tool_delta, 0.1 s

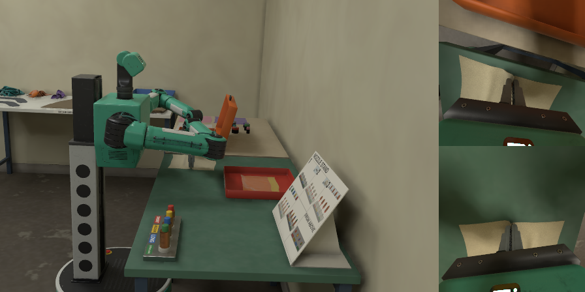R -111 691 2175, 0 100 -1, -99 0 -12, 2. L -111 690 2392, 0 100 -1, 99 0 11, 4. Base. Camera 713, 1 26 97, 100 -5 0

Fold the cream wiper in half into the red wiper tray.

R500500486500500500498 L500500486500500500496 B500500500
